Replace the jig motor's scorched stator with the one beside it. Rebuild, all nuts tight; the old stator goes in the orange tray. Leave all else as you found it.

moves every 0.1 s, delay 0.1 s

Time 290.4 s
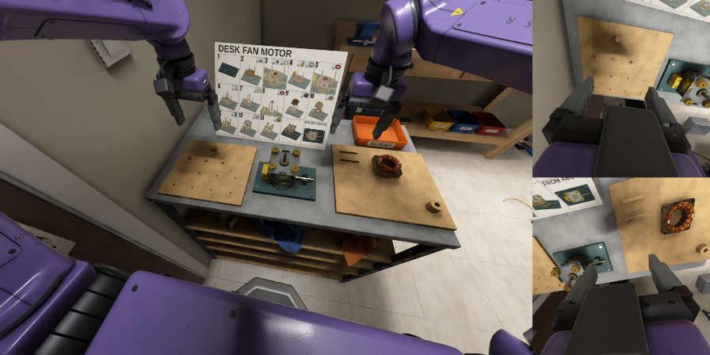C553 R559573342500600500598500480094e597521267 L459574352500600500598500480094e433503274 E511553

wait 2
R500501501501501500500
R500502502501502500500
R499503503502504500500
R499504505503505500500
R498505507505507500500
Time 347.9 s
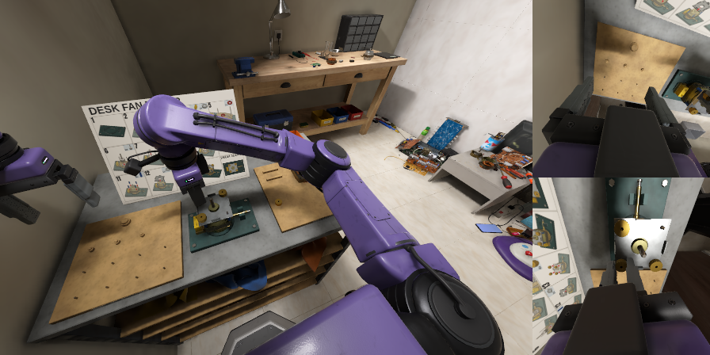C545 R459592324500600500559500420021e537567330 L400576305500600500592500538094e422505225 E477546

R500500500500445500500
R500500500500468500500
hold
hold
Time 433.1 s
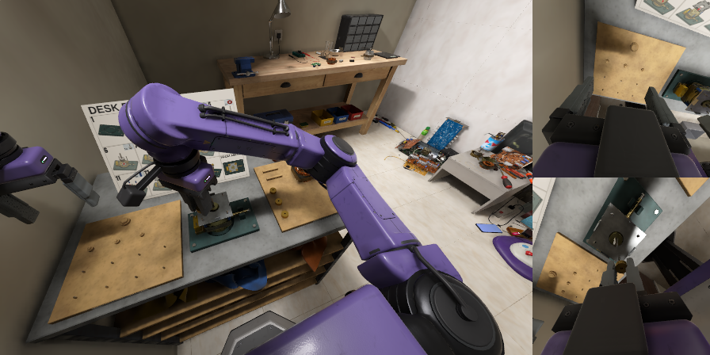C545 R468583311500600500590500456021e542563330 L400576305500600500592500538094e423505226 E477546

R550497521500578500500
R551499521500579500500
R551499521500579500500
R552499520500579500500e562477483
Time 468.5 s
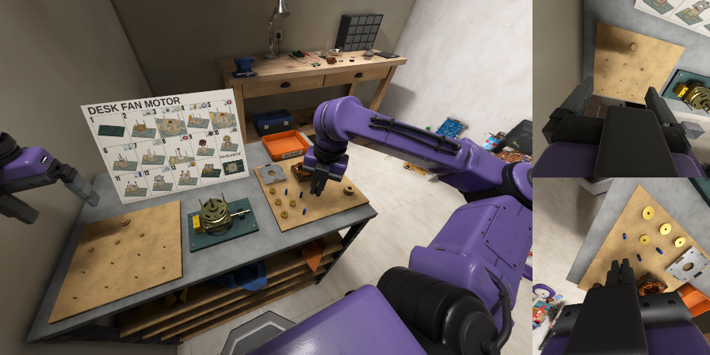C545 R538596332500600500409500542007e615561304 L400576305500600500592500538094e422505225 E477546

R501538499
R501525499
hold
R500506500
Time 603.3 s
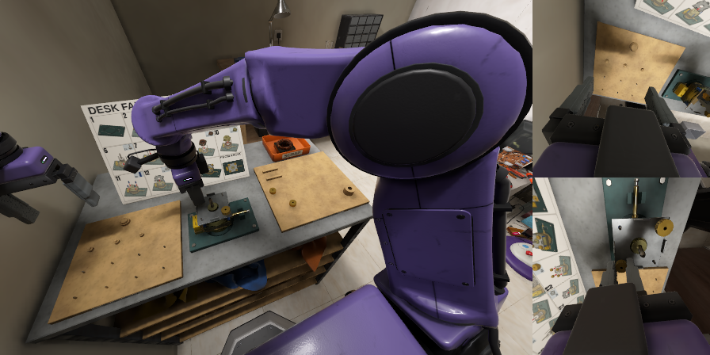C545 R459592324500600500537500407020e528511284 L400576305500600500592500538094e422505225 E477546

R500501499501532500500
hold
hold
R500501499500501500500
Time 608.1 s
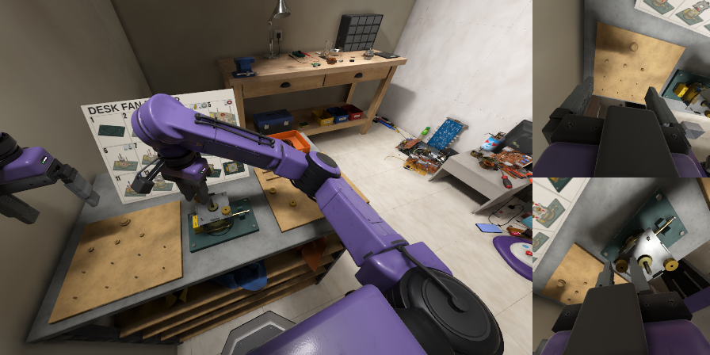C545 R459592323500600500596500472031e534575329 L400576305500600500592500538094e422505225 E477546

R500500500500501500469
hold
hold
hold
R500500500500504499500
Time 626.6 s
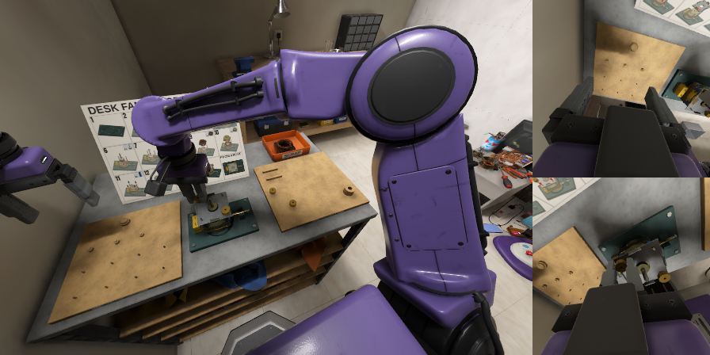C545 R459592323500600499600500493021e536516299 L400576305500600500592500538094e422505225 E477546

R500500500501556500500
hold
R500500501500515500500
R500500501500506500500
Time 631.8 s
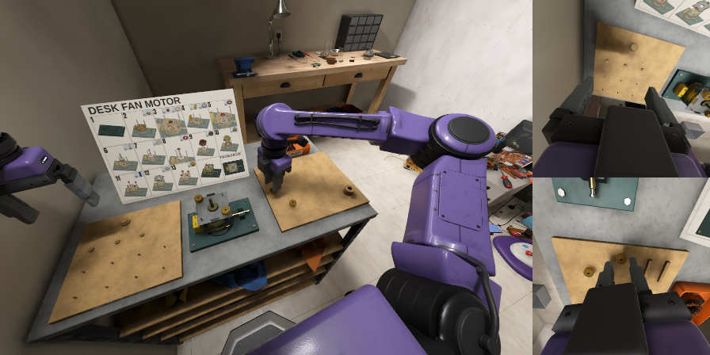C545 R509606346500600500441500581031e589548321 L400576305500600500592500538094e422505225 E477546

hold
hold
hold
hold
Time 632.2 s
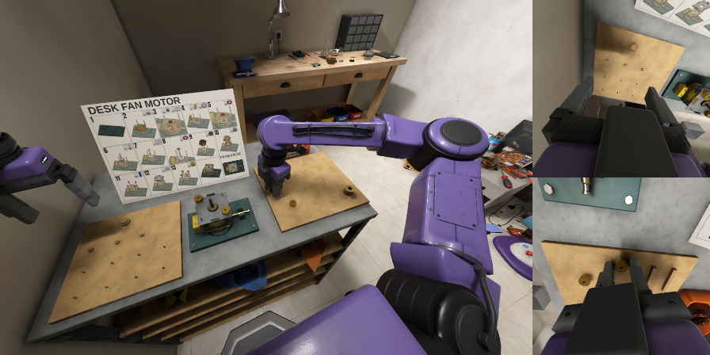C545 R509612346500600500441500581031e589550322 L400576305500600500592500538094e422505225 E477546

R500500500501500500469
hold
hold
R500500500500500500500
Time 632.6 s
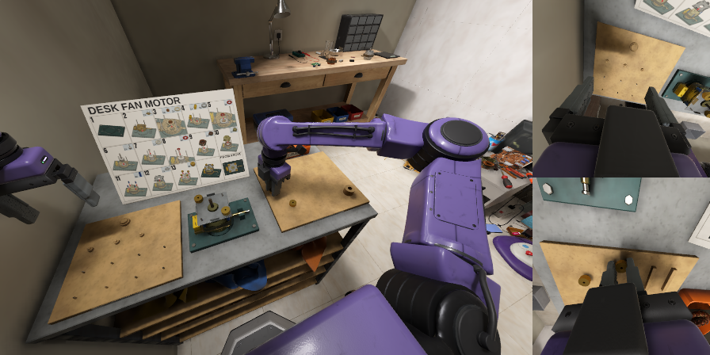C545 R509612346500600500441500581021e589550322 L400576305500600500592500538094e422505225 E477546

R500497500500498500500
R500483500500488500500
R500466500500475500500e500495498
R500448500500459500500e499492497
R499438499500446499500e496490498
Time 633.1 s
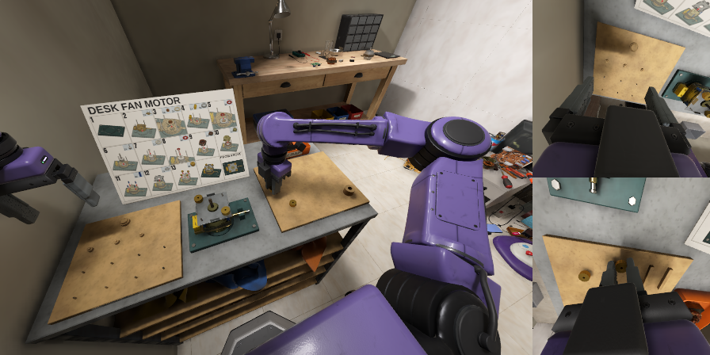C545 R509609346500600500436500577021e589549321 L400576305500600500592500538094e422505225 E477546

R496438497500438499500e491489500
R491444495500434499500e486490502
R485458492500431499500e482496506
R479472489499428500500
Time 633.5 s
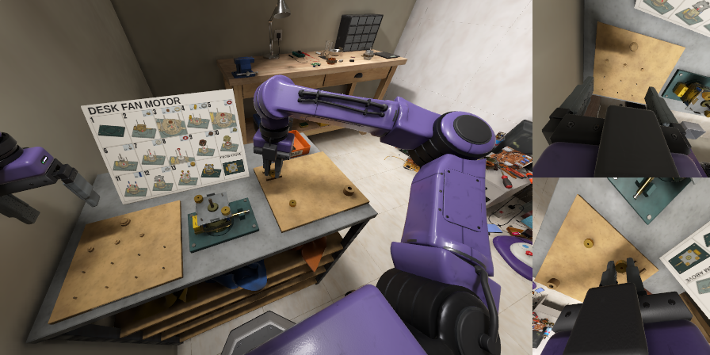C545 R508589346500600501402500522021e587546321 L400576305500600500592500538094e422505225 E477546

R473485487499425500500
R469494485499424500500
R466498483500424500500e469516516
R465500482500424500500e466519516
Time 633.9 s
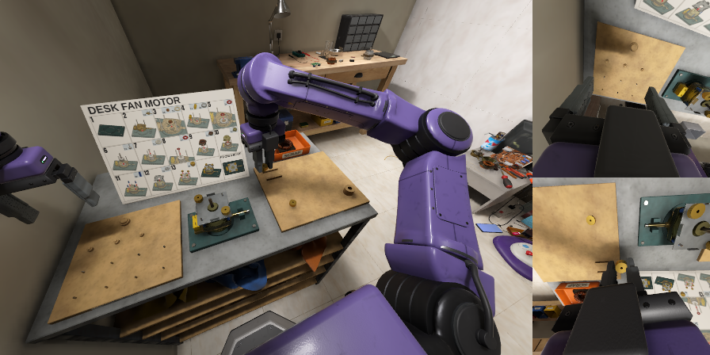C545 R500582342501600500417500445021e580547324 L400576305500600500592500538094e422505225 E477546

R464500482500424500500e463523516
R464500482500424500500
R464500482499424500500
R465500482499423500500
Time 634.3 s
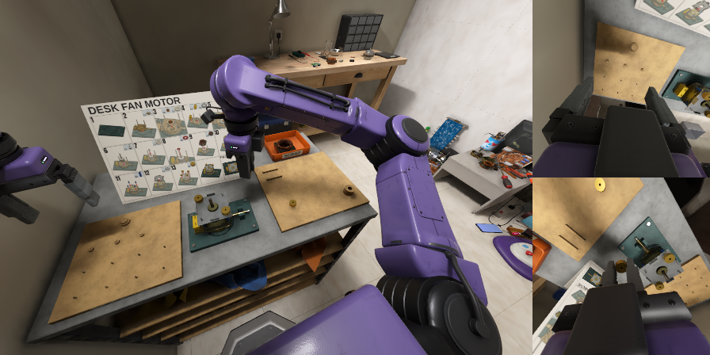C545 R489582337501600500484501401021e568553329 L400576305500600500592500538094e422505225 E477546

R465500482499423500500e457525506
R466502482500426501500e457526504
R472510486500440501500e465530503
R480517490500456501500e475530502
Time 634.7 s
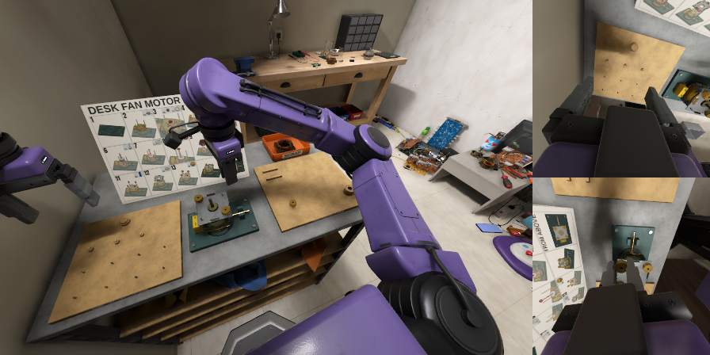C545 R478582331501600500563500422021e555560332 L400576305500600500592500538094e422505225 E477546

R490521494500474500500e487526502
R496519497e494521501 Le499500500
R499512499
hold
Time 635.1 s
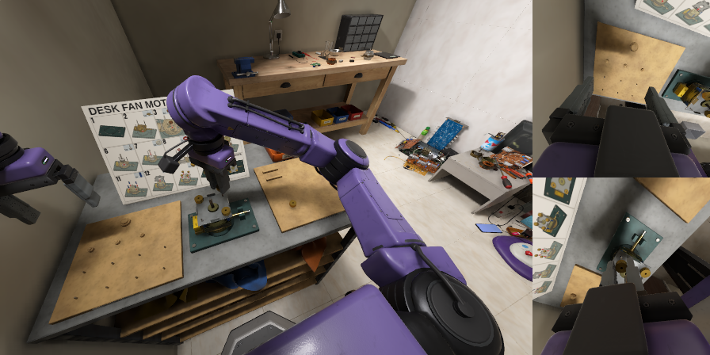C545 R473588329500600500588500452021e549569332 L400576305500600500592500539094e422505225 E477546

hold
hold
hold
R500502500
R500503500
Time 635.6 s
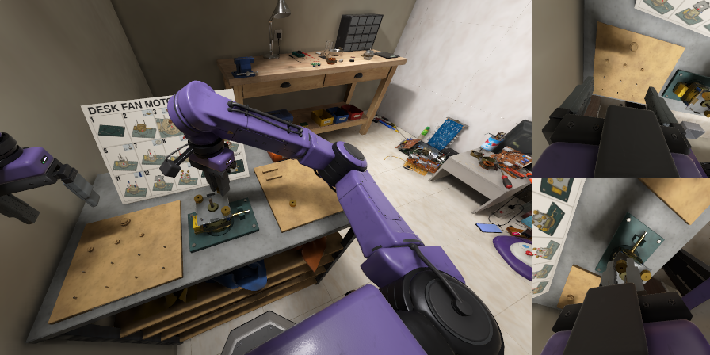C545 R473589328500600500588500453021e549570332 L400576305500600500592500538094e422505225 E477546

R500505500
R500507500
R500508500
R500508500
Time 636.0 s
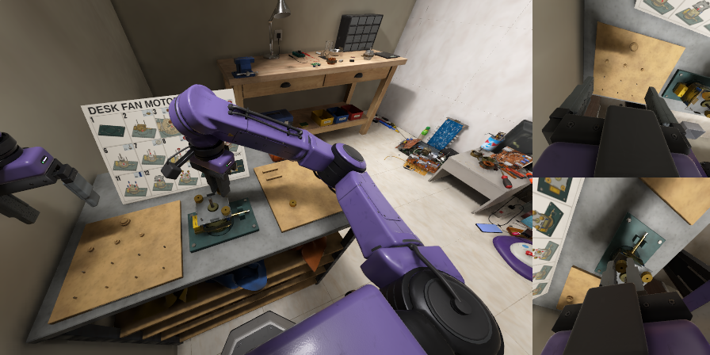C545 R473590328500600500588500453021e549571332 L400576305500600500592500538094e422505225 E477546

hold
hold
hold
R500502500500525500500
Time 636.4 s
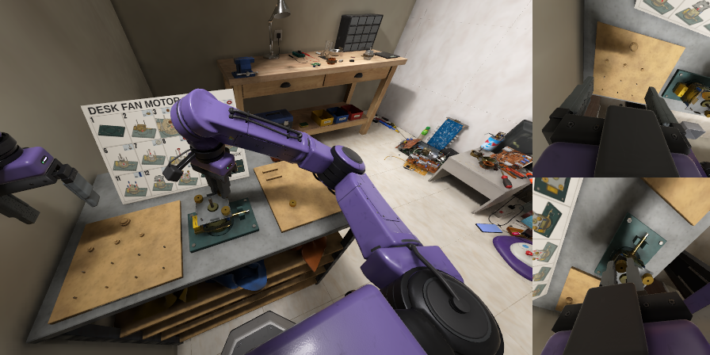C545 R473592329500600500588500453021e549573332 L400576305500600500592500538094e422505225 E477546

R500502500500550500500
R500502500500570500500e511478500
R500502500500578500500
R500502500500581500500
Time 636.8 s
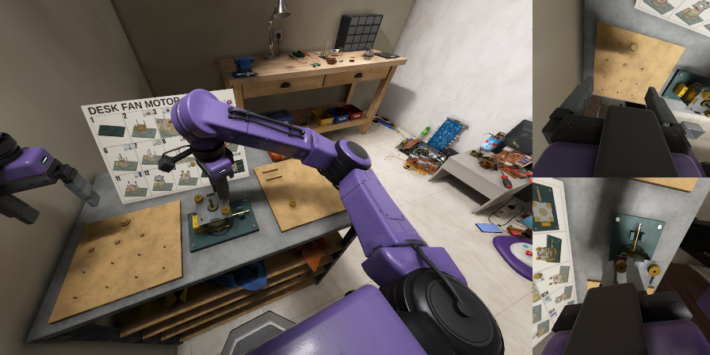C545 R473592329500600500555500416021e550569333 L400576305500600500592500538094e422505225 E477546

R500502499500583500500e511468496
R500502499500583500500
R500502499500583500500e509468493
R500502499500583500500
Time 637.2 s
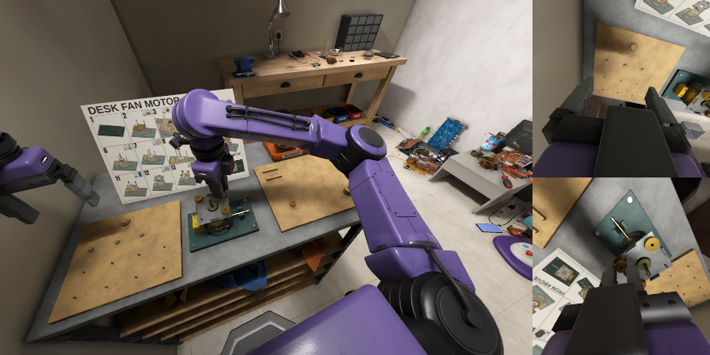C545 R473592329500600500481500402021e554559331 L400576305500600500592500538094e422505225 E477546

R500502499500583500500e506467490
R500502499500583500500
R500502499500583500500e504468488
R500502499500583500500
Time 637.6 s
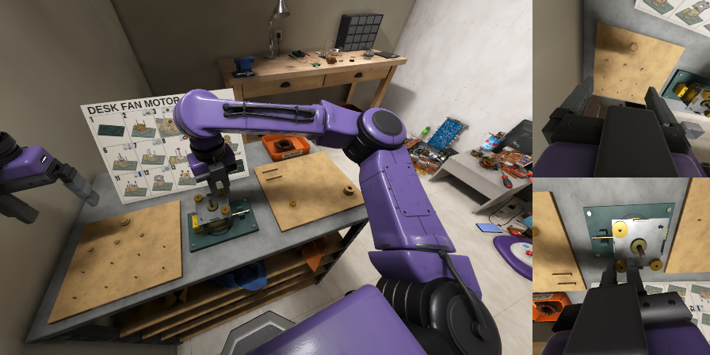C545 R473592329500600500411500454021e556548328 L400576305500600500592500539094e422505225 E477546

R500501499500583500500e501468485
R500501499500584500500
R500501499500584500500e498469482
R500501499500583500500
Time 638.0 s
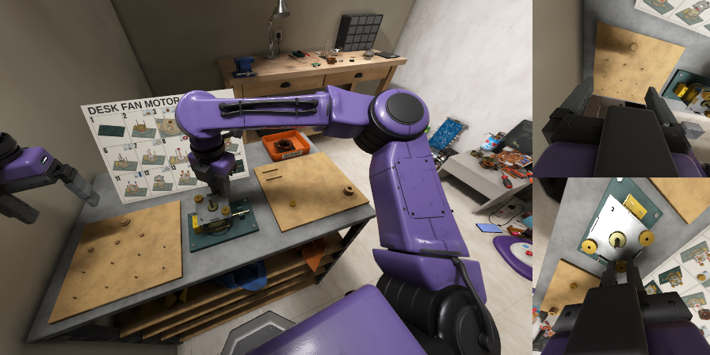C545 R473592329500600501414500550021e557538324 L400576305500600500592500538094e422505225 E477546

R499501499500583500500
R499501499500583500500e494469476
R499501499500583500500
R499501499500583500500
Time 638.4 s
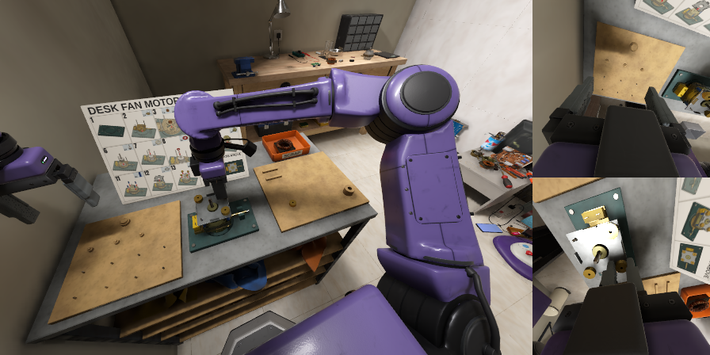C545 R473592329500600500474500597021e555528317 L400576305500600500592500538094e422505225 E477546

R499501499500583500500e489471470
R499501499500583500500
R500501499500583500500e486475468
R500501500501583500500
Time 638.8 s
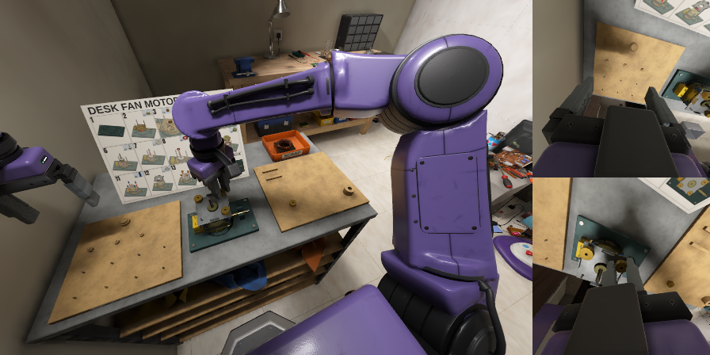C545 R473592328500600500559500581021e552519308 L400576305500600500592500538094e422505225 E477546

R500501500501583500500
R500501500501583500500e479481462
R500501500501583500500
R500501500500583500500
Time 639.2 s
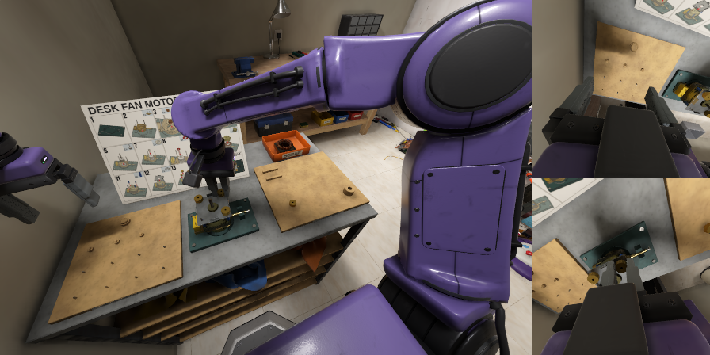C545 R473592329500600500600500493021e547512297 L400576305500600500592500538094e422505225 E477546

R500501500500583500500e474489462
R500501500501583500500
R500501500501583499500
R500501500501583499500e471498464
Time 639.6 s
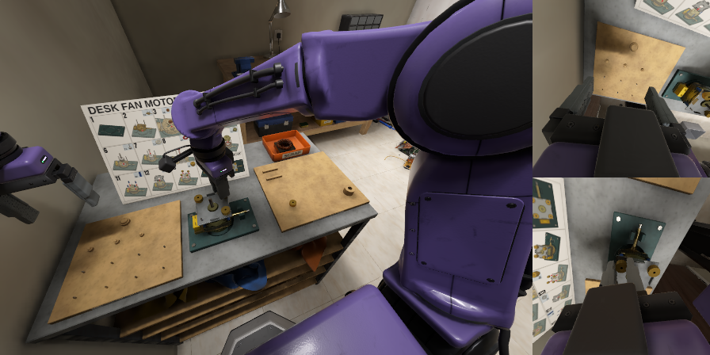C545 R473592329500600500557500418021e539508285 L400576305500600500592500539094e422505225 E477546

R500501500501579500500
R500501500501558500500
R500501500501534500500
hold
